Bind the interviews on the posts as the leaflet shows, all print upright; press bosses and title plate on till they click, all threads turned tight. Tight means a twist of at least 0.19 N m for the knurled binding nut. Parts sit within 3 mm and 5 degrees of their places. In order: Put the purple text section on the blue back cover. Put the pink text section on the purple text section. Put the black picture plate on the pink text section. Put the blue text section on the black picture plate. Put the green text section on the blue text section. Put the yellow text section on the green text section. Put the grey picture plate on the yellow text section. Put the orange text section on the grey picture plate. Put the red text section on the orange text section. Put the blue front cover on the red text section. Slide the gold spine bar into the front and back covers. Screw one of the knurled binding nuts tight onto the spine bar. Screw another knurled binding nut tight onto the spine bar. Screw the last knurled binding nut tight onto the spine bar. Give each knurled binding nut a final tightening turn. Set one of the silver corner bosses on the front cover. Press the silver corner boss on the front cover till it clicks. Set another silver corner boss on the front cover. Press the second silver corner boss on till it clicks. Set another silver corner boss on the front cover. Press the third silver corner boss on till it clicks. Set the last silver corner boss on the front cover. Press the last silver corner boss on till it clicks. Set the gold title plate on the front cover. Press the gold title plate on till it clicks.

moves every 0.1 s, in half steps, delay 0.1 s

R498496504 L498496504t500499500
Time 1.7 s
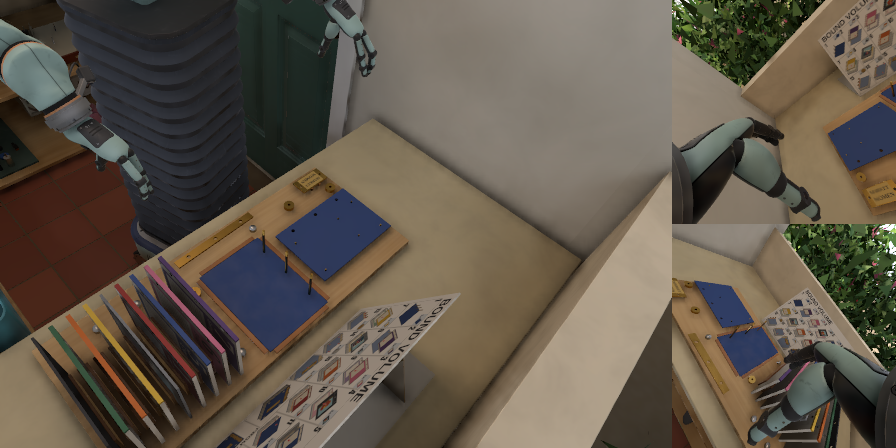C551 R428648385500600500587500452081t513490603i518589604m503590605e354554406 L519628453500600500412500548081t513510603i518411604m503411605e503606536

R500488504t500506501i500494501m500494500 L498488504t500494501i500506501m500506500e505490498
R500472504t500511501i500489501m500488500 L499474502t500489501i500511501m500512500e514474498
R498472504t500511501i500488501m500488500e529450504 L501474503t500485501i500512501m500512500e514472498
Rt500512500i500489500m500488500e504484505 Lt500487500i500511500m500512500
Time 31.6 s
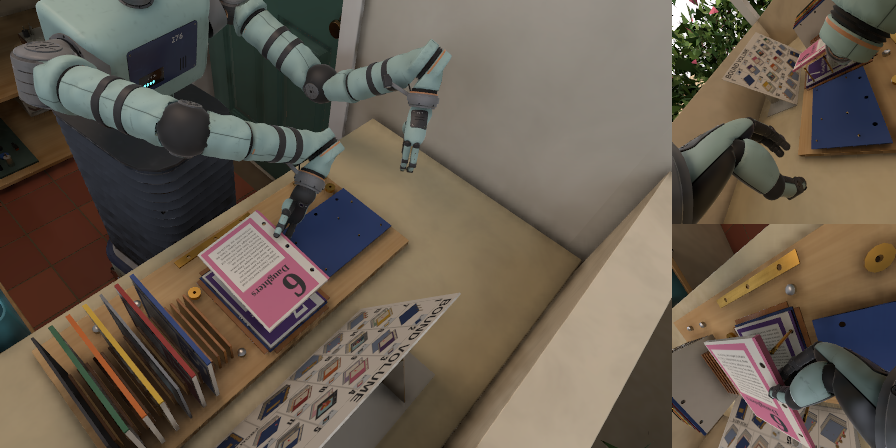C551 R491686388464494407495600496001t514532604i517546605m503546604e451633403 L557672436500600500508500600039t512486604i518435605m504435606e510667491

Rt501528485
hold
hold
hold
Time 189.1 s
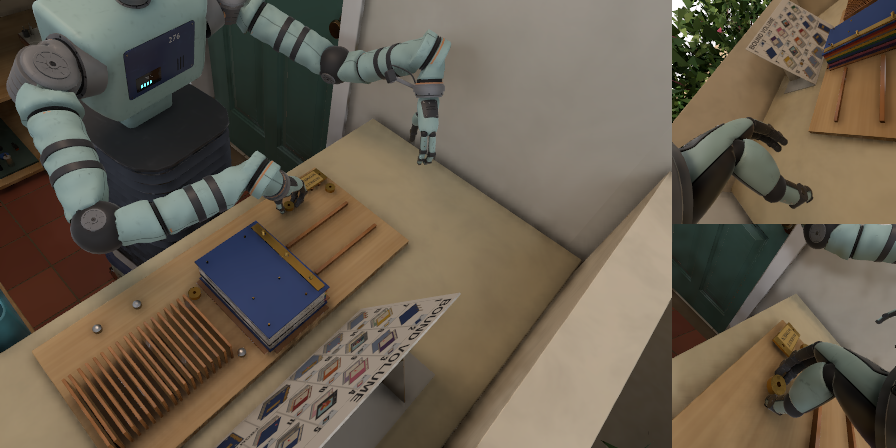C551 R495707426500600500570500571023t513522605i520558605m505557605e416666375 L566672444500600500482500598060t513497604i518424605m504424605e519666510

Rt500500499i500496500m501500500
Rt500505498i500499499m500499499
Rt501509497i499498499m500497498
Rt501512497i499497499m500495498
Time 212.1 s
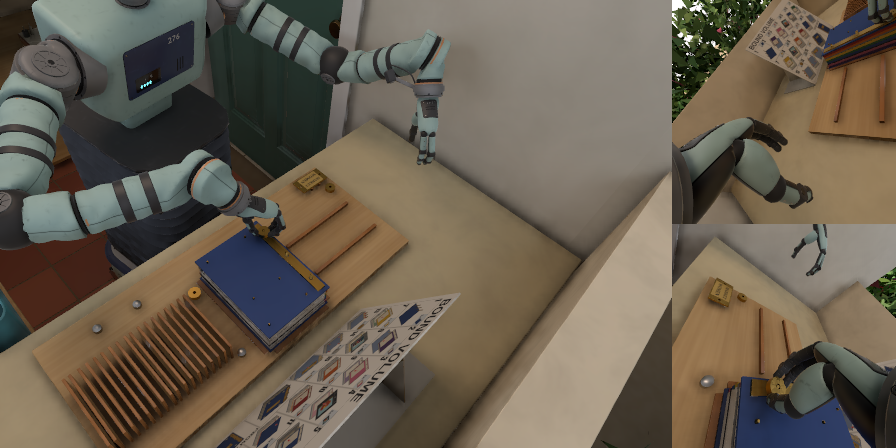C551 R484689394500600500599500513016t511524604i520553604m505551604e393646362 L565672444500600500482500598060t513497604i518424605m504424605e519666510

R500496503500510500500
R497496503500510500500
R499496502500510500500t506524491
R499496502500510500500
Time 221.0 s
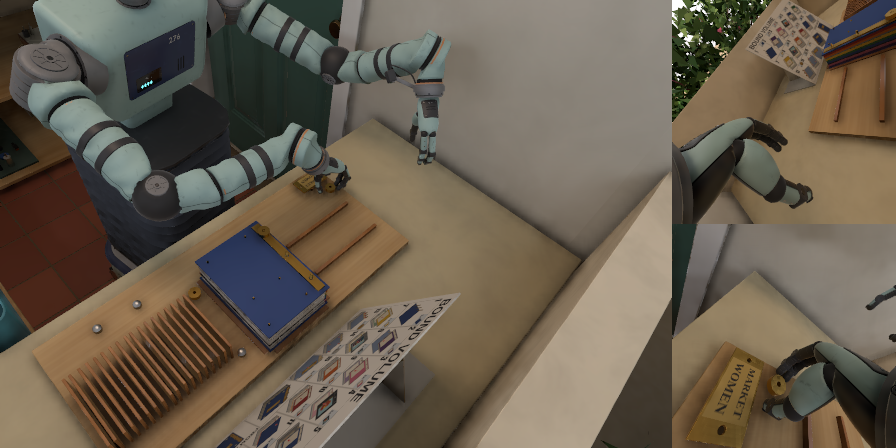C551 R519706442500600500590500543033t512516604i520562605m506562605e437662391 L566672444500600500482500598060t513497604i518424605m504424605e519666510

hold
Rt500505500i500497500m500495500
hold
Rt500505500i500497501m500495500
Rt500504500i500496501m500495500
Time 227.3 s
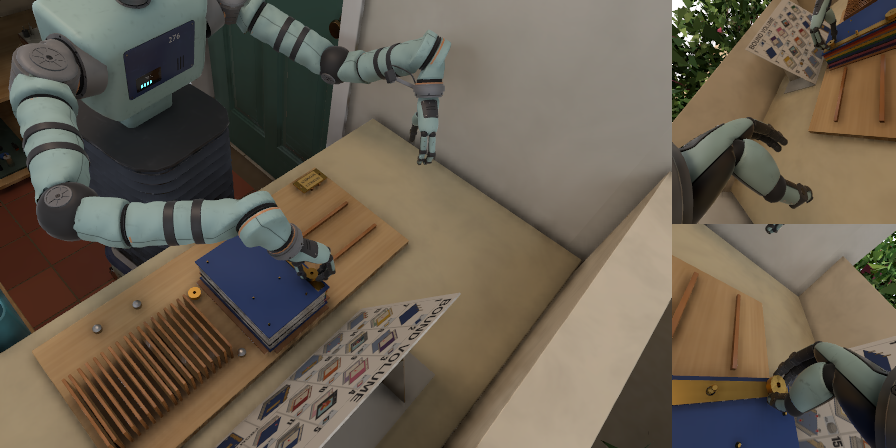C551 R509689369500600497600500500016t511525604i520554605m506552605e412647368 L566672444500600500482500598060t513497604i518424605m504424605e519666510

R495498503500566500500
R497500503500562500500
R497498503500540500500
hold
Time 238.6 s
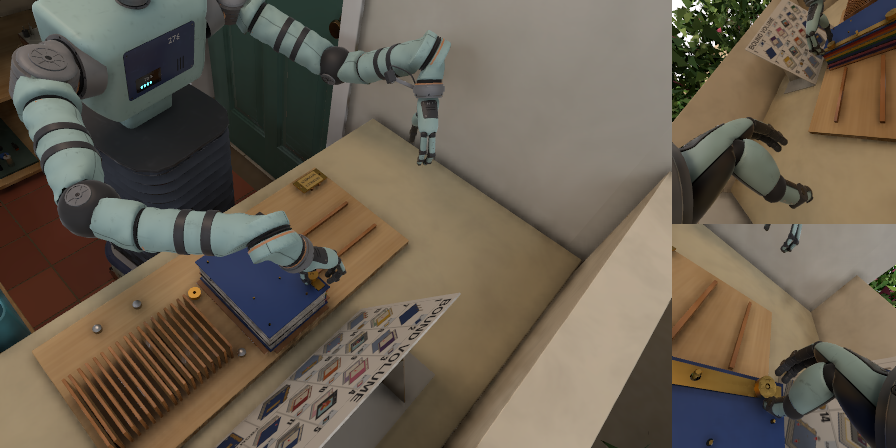C551 R512689369500600500596500526031t510516605i520560605m505560605e418648371 L565672444500600500482500598060t513497604i518424605m504424605e519666510

R449496531t506506500
R454496493
R484496466t501502500
R505498453
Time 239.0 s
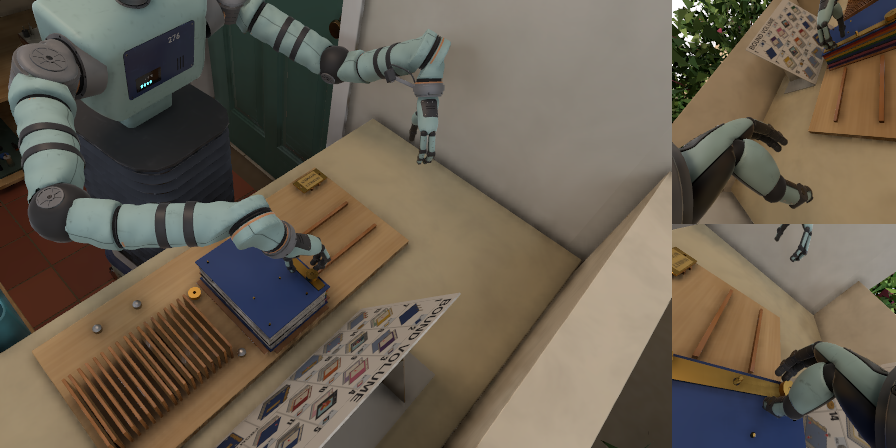C551 R505689373500600500596500527031t513519605i520560605m506564606e410647367 L565672444500600500482500598060t513497604i518424605m504424605e519666511

R509500442m498494498
R517500460m499493498
R535498498i498493500
R530496535m500499500
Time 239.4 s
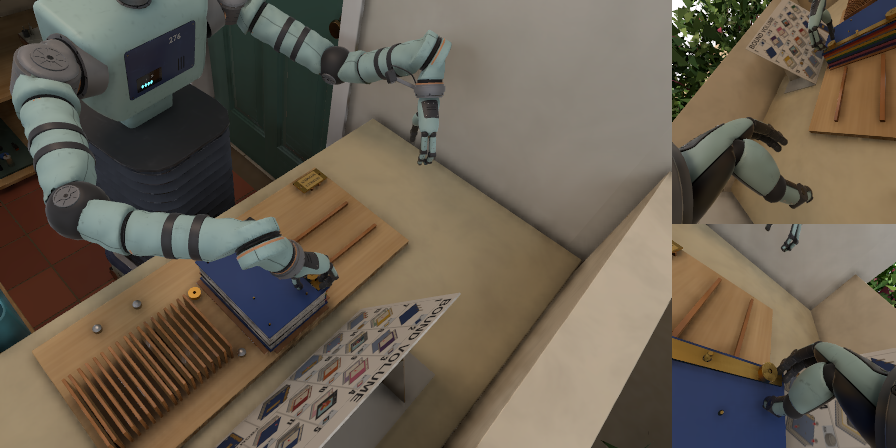C551 R510689364500600500596500526029t513519605i520561605m505560605e415648369 L566672444500600500482500598060t513497604i518424605m504424605e519666510

R506496562i500499500m500501500
R476494555
R449496531i500501500
R453496495i500501500
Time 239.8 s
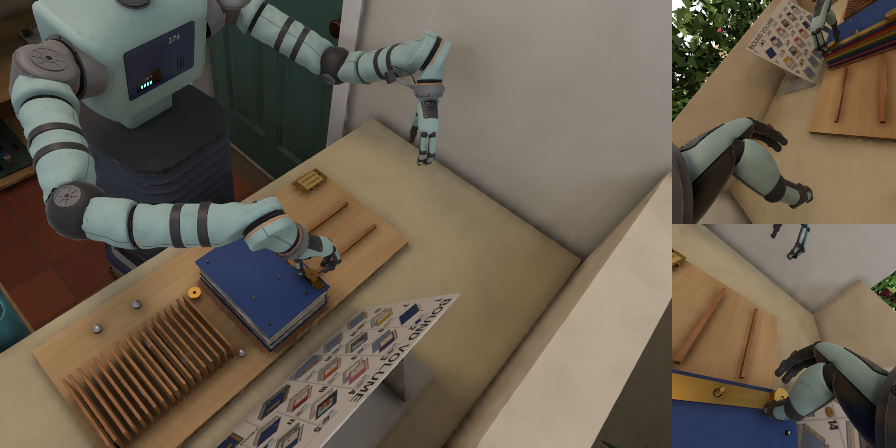C551 R509689374500600499596500526031t511516605i520559605m505560605e415648369 L565672444500600500482500598060t513497604i518424605m504424605e519666510

R483496468
R507498451
R510500444m499493499
R510498456m499492499
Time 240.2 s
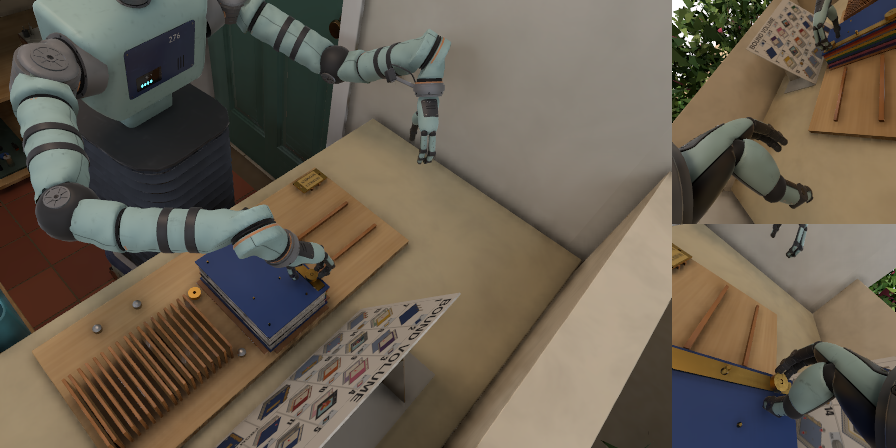C551 R507689368500600500596500527033t513519605i522565606m506564606e412648368 L566672445500600500482500598060t513497604i518424605m504424605e519666511

R515498494i499493499m500497500
R512496523498498499500m499500500
R502498535498494499500i500499500m500501500e507496504
R496498530500478500500e511502506
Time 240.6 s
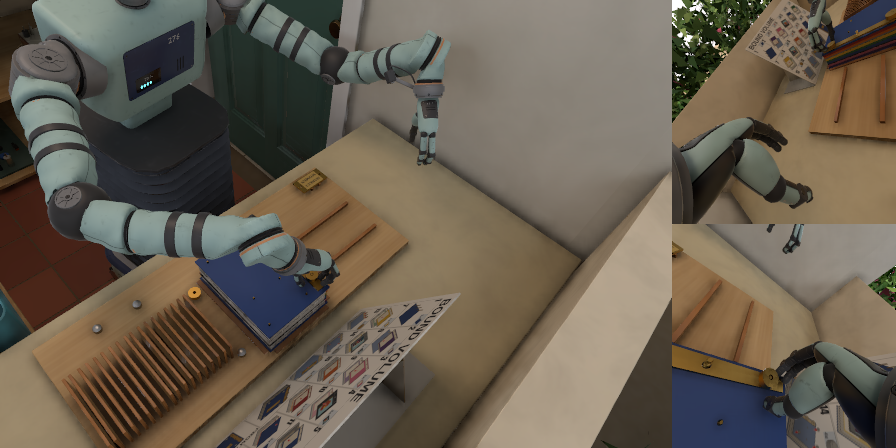C551 R510689367500600500596500528028t513519605i520559605m505559605e415648369 L565672444500600500482500598060t513497604i518424605m504424605e519666510

R494498513500450500500
R496500502500430500500
R499498502500426500500
R497498503500442500500
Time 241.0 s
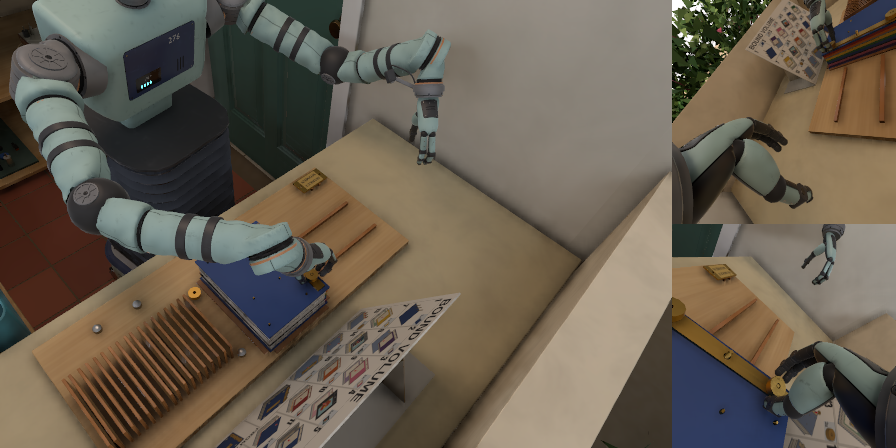C551 R509689369500600500577500563028t513519605i520560605m505560605e421649373 L565672444500600500482500598060t513497604i518424605m504424605e519666510

R496496505500472500500
R496494505499494502500
hold
hold
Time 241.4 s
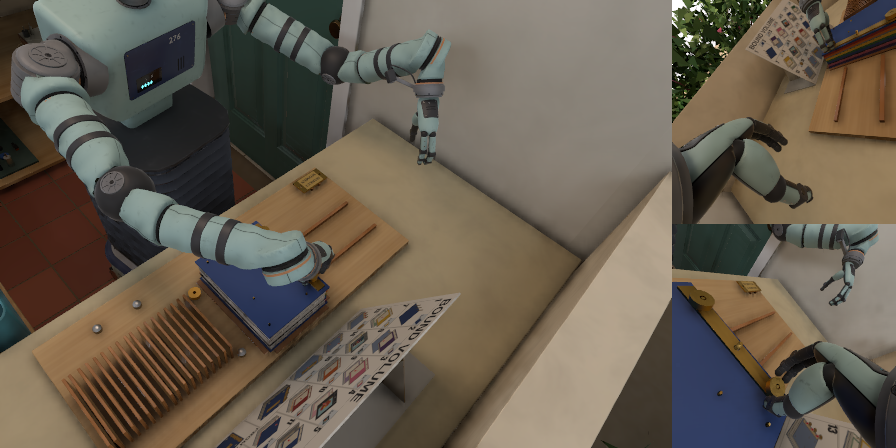C551 R509689370500600500564500577028t513519605i520560605m505560605e430648379 L566672444500600500482500598060t513497604i518424605m504424605e519666510

R496498502
hold
Rt500505500i500495500m500495500
R493496505
Rt500505500i500495500m500495500
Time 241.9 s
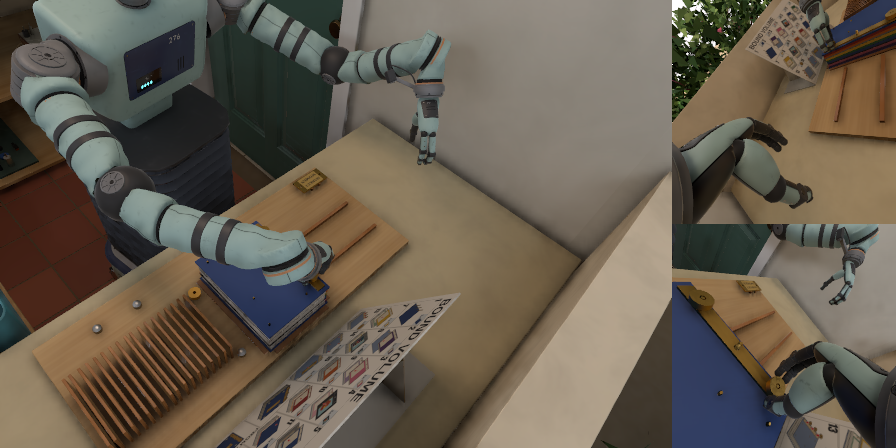C551 R509689369500600500564500577024t513521605i520558605m505558605e430648379 L566672444500600500482500598060t513497604i518424605m504424605e519666510

Rt500501500i500497500
R496498502500512500500t500507498i499497499m500498499
R496498502500536500500t501517495i499493498m500493497
R496496502500550500500t503526490i498489496m499489495
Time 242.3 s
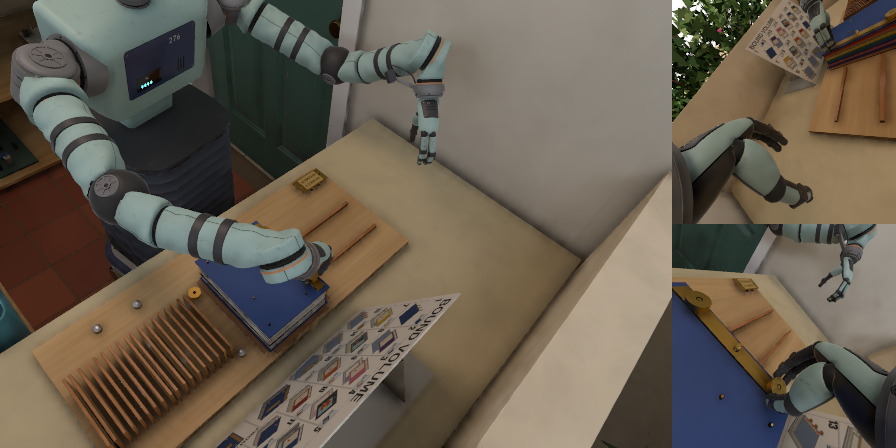C551 R509690370499600500570501572019t512523605i520555605m505555605e428648377 L566672444500600500482500598060t513497604i518424605m504424605e519666510

R496496502500552497500i498489496
R497496503500554497500t505524491i498487496m499489496
R499494504501554498500t506521492i498488496m500490496e471486482
R499494502501554498500t506516495i499491498m500493498
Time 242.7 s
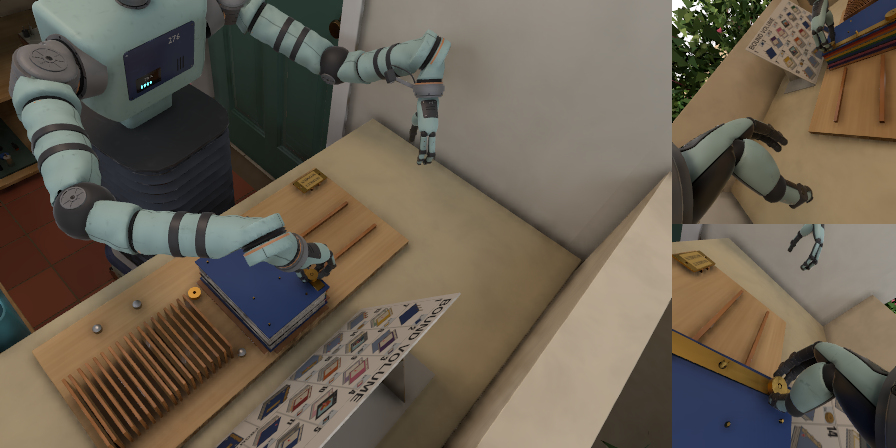C551 R509690370500600499593500538015t509525604i520554605m504553604e417649370 L565672444500600500482500598060t513497604i518424605m504424605e519666510

R499494502501554498500t507517494
R499494502500554500500t508517494
R499496502500554500500t508519494i498491497m500492497
R500494503500542500500t508517495m500493497
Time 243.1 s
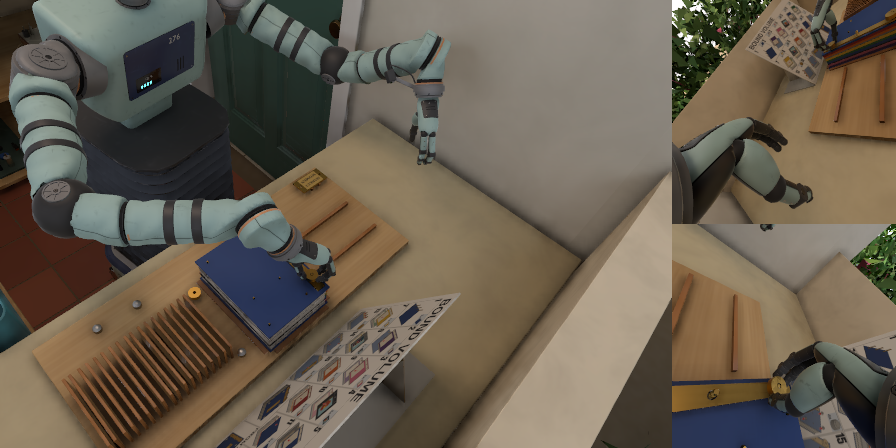C551 R509690369500600499600500498016t510525604i521554605m505553605e412645367 L565672444500600500482500598060t513497604i518424605m504424605e519666510

R500494503500522500500t508519493i498490496m500492496
Rt508522492i498489496m500491496
Rt509525491i498488496m500491496
Rt509525490
R497494503500498500500t505513496i498494498m500495498
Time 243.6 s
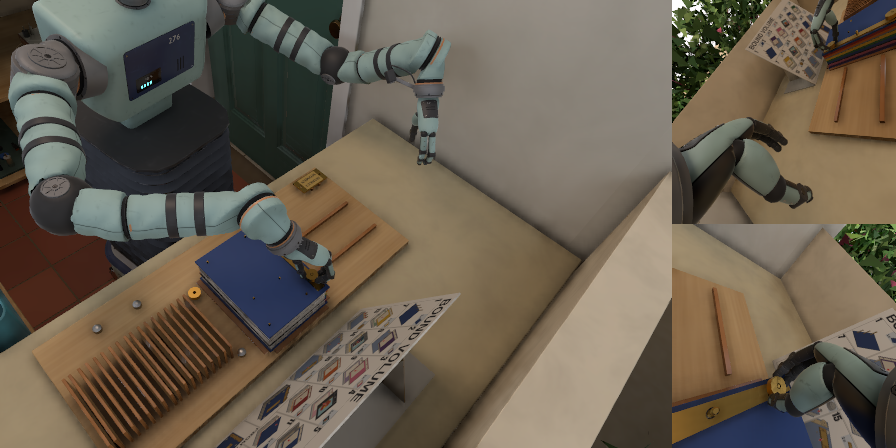C551 R509690369500600499599500483015t510525604i521553605m505553604e412643367 L565672444500600500482500598060t513497604i518424605m504424605e519666510

R499494502500494500500t500499500i499500500m499500500
R499496502502476501500i500501500m500501500
R497496503502450501500t500498500i500501500m500502500
R497496503500434500500t500499500i500502500m500502500
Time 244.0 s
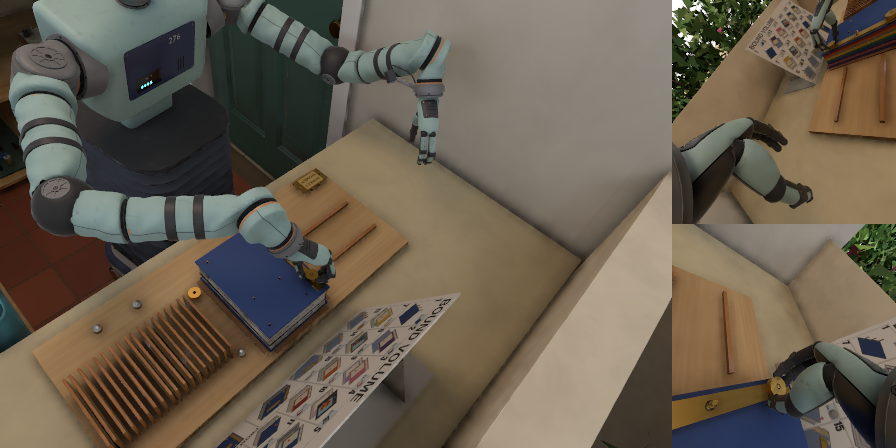C551 R509689369500600500600500497019t510523604i521555605m505554605e412643367 L566672444500600500482500598060t513497604i518424605m504424605e519666510

R499498502500428500500t500498500i500502500m500503500
R497496500500426500500t501495500i500505500m500505500
R496498502500426500500t502495500i500504500
R497498503498444499500t502497500m501503500
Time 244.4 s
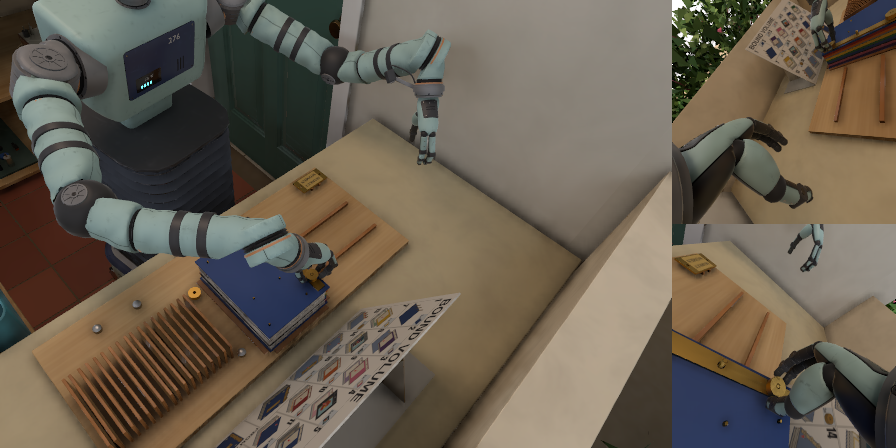C551 R509689369500600500587500550026t510520604i521558606m505558605e417648370 L565672444500600500482500598060t513497604i518424605m504424605e519666510

R499496504498474499500t502500500
R497496503500494500500
R496496502
hold
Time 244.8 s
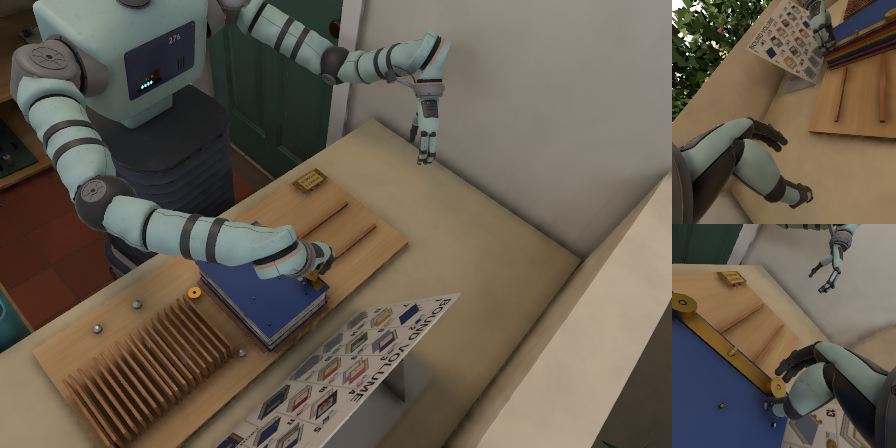C551 R509689370500600500576500566029t512518604i521560606m506560605e423649374 L566672444500600500482500598060t513497604i518424605m504424605e519666510

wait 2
Rt500505500i499494500m500496501
R499496502499500502500
Rt500505500i500494500m500495500
R496496502500504500500t500499500i500496500m500494500
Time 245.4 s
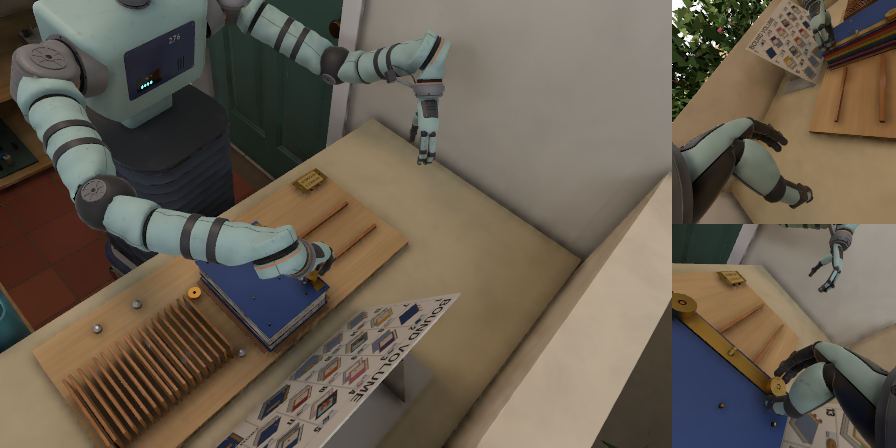C551 R509689369500600500576500565023t513521604i520556606m506558606e424648374 L565672444500600500482500598060t513497604i518424605m504424605e519666510

R496498502498520499500t501506499i500497499m500497499
R497498503498536499500t501513497i499494498m499495498
R496496502500544500500t502520494i499492497m499494497
R496496502501546498500t503521493i498492497m499493497
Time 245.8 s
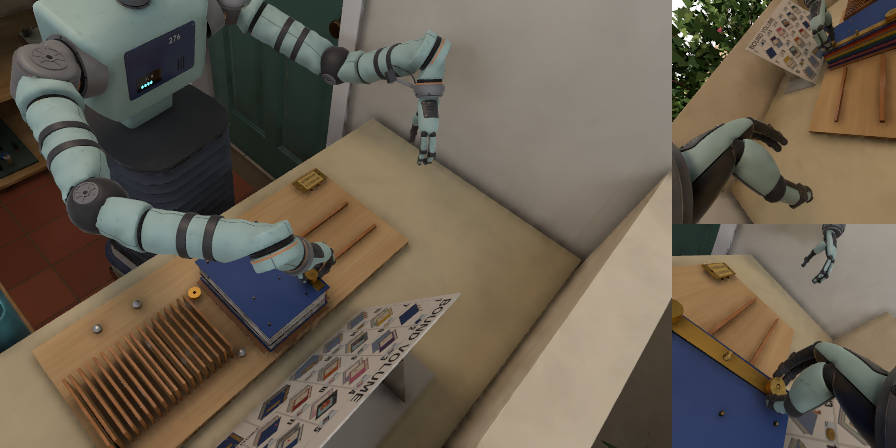C551 R509689370500600499584501554019t512522605i520553605m505554605e420649372 L566672444500600500482500598060t513497604i518424605m504424605e519666510

R499496502501540498500t505522493i498489497m500491496e479486488
R499496502501536498500m500489496
R500496500500536500500t505523492i498489497m500488495
R498496499500534500500t506525491i498489496m499487495
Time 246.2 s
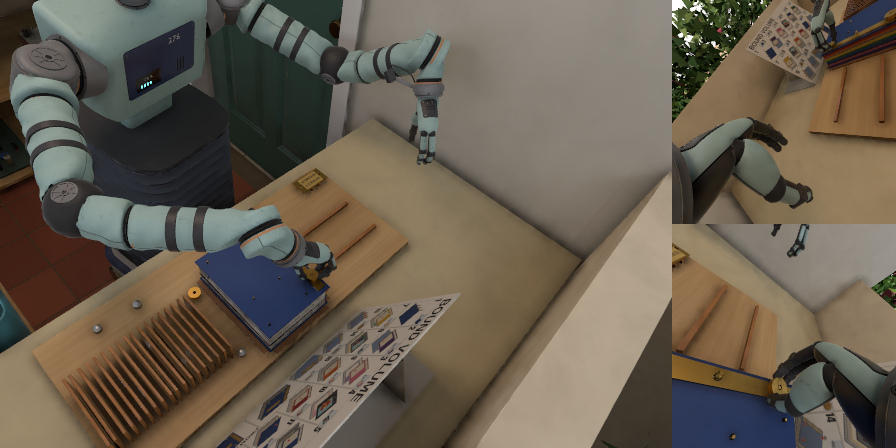C551 R509689370500600500597500524016t511524604i520552605m505554605e414646368 L565672444500600500482500598060t513497604i518424605m504424605e519666510

R498496499498534499500t506525490
R498496499498534499500t506524491i498490496m499488495
R498496499500534500500t506522492
R498496499500532500500
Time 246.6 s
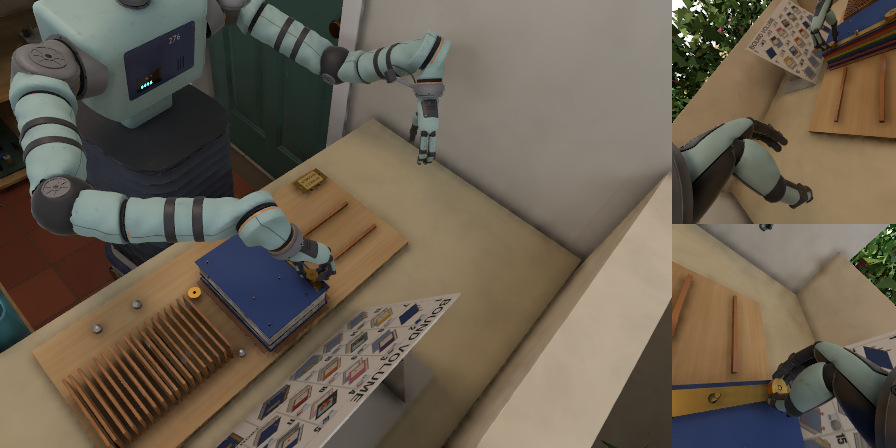C551 R509689370500600500600500499016t511524604i520551605m505554605e412643367 L565672444500600500482500598060t513497604i518424605m504424605e519666510

R498496499500520500500t506521492i498492497m499489495
R497496497500508500500t505520493m499490495
Rt505519494m499490496
Rt505520493
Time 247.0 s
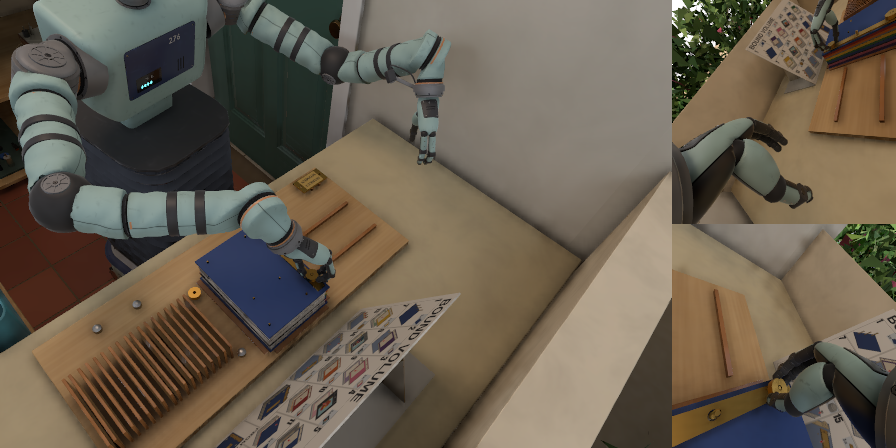C551 R509689370500600500599500483016t512524604i520552605m505554605e412641367 L566672444500600500482500598060t513497604i518424605m504424605e519666510

Rt505522492i498490497m500489495
R498496499500508500500
R498496499500518500500
R497496497500522500500
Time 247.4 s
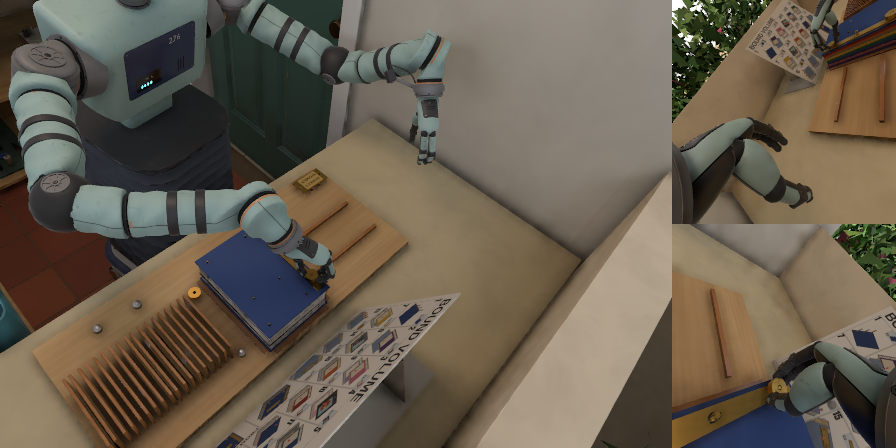C551 R509689370500600500598500479016t512524604i520552605m505554605e412641367 L565672444500600500482500598060t513497604i518424605m504424605e519666510

R497496497499520502500
R497496497499520502500
R497496497500522500500t505520493i499491497
R497496497500522500500
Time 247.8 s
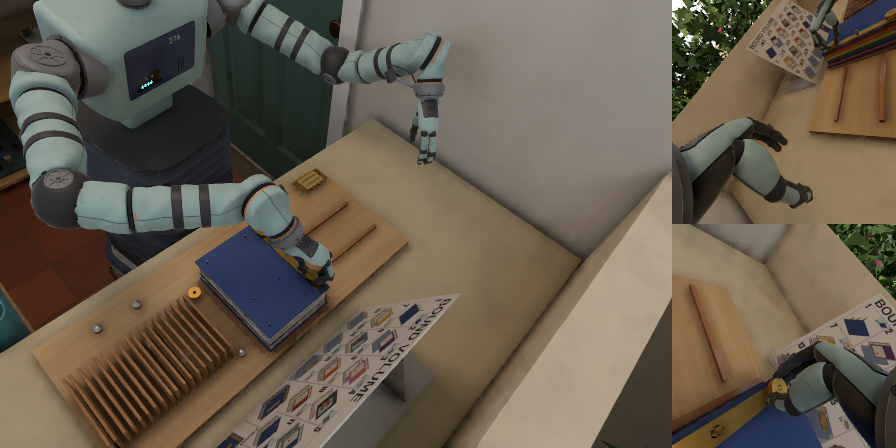C551 R509689370500600500593500464016t512524604i520552605m505554605e413640367 L566672444500600500482500598060t513497604i518424605m504424605e519666510

R497496497497520500500
Rt505519493i498492497m499490496
R498496499500504500500
Rt505519494
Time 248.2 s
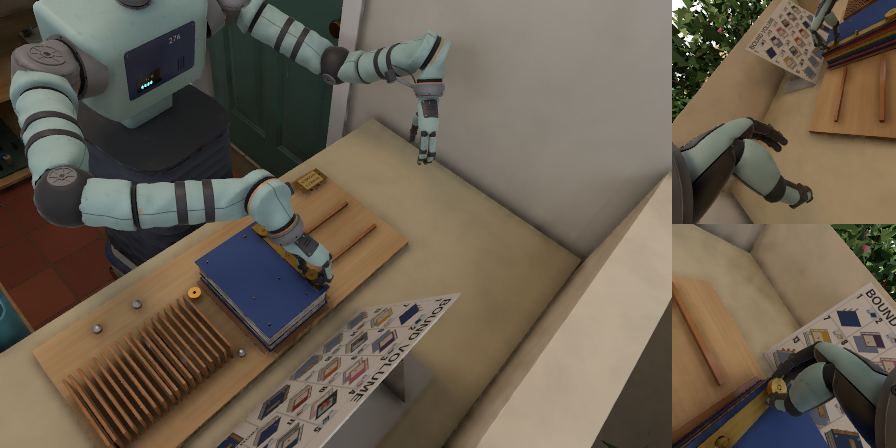C551 R509689370500600500589499454016t512524604i520551605m505554605e414639368 L566672444500600500482500598060t513497604i518424605m504424605e519666510

Rt505520493
R497496497499502502500t505523491i498491496m500489495
R497496497499510502500
R497496497500518500500
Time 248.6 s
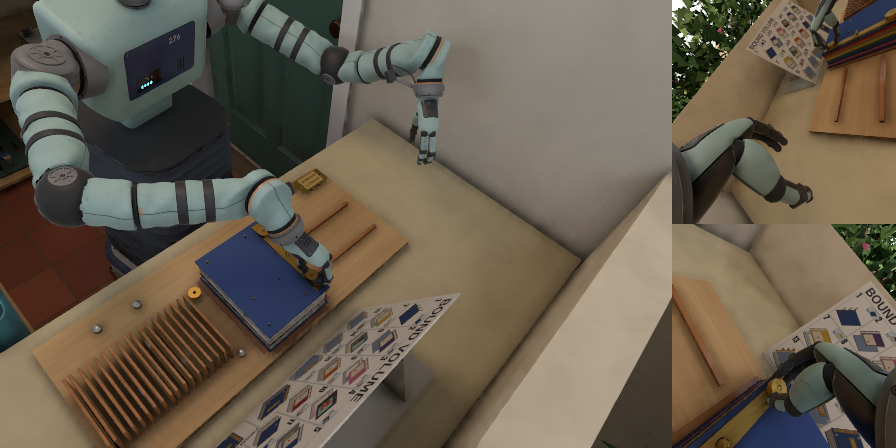C551 R509689370500600500588500452016t512524604i520551605m505554605e414639368 L566672444500600500482500598060t513497604i518424605m504424605e519666510

R497496497500520500500t506524491i498490497m500488495
R497496497500520500500t506525490i498489496
R497494497500520500500
R496496499499522502500
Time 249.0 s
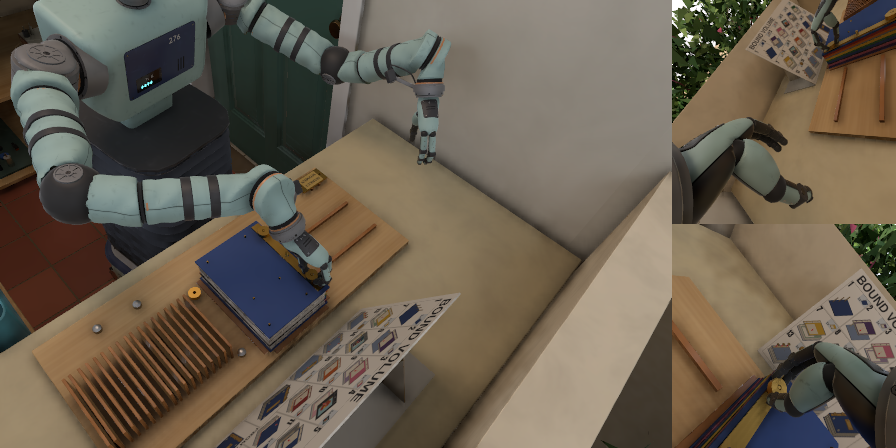C551 R509689370501600500580500440016t512524604i521551605m506554605e416638369 L566672444500600500482500598060t513497604i518424605m504424605e519666510

R496496499499522502500t506524491i497490496
R497496497500520500500
R497496497500512500500t506522492i497491497
Rm499489495
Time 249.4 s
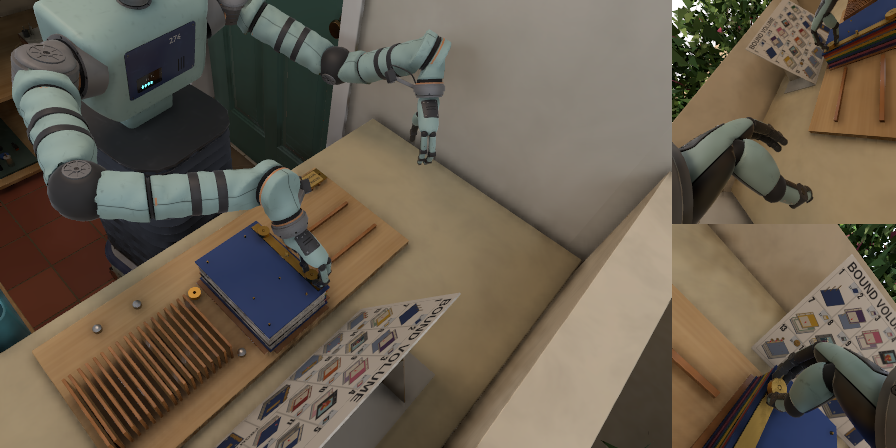C551 R509689370500600500571500429016t512524604i520551605m506554605e418638370 L566672444500600500482500598060t513497604i518424605m504424605e519666510

Rt507521492
Rt507521493i498491497
R496496499500502500500t507520493
R496496499500510500500
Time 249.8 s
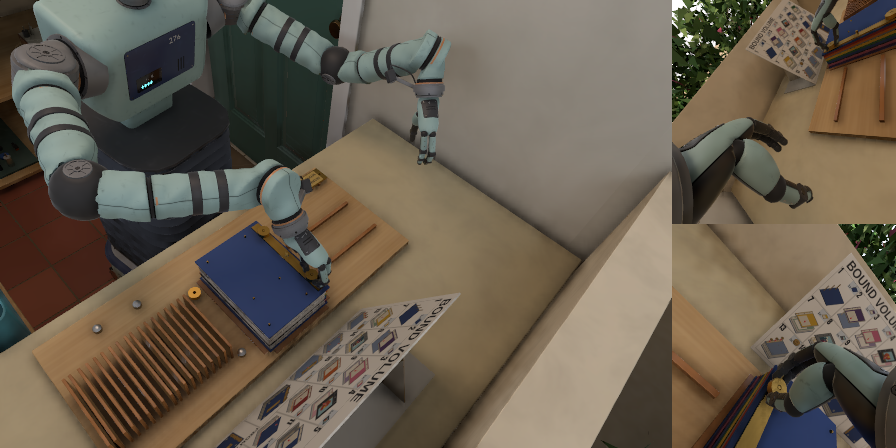C551 R509689370500600500570500429016t513524604i520551605m506554605e419637370 L566672444500600500482500598060t513497604i518424605m504424605e519666510

R496496499499518502500
R497496500499520502500
R497496500500520500500t505522492
R496496499500522500500
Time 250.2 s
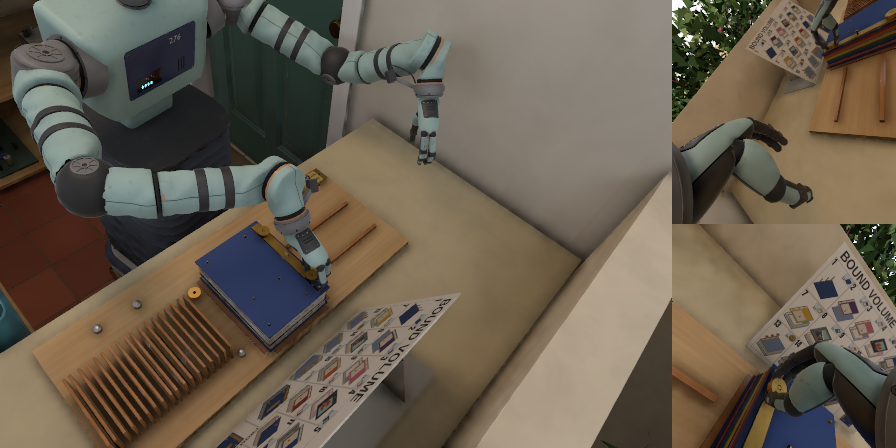C551 R509689370500600500561500421016t513524604i521551605m506554605e421637372 L566672444500600500482500598060t513497604i518424605m504424605e519666510

R496496499500522500500
R496496499500522500500e520492514
R496496499500520500500
hold
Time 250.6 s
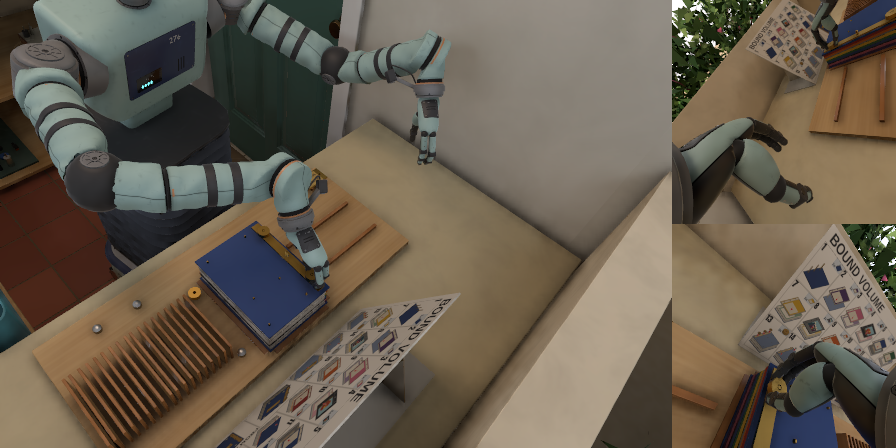C551 R509689370500600500547500412016t513524604i521551605m506555605e424636374 L566672444500600500482500598060t513497604i518424605m504424605e519666510

R496496499500504500500
hold
hold
R496496499499496502500t503511497i499495499m499494498
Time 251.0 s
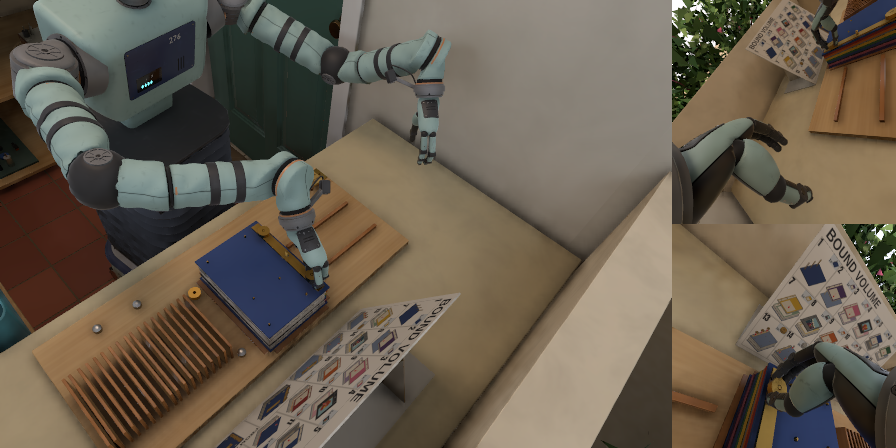C551 R509689370500600500545500410016t512524604i521551605m506555605e425635374 L566672444500600500482500598060t513497604i518424605m504424605e519666510

R496496499499486502500t499500500i500499500m500499500
R496496499500452500500t500499500i500501500m500501500
R496496499500416500500t500499500i500502500m500502500
R494498501501400498500t500499500i500503500m500503500
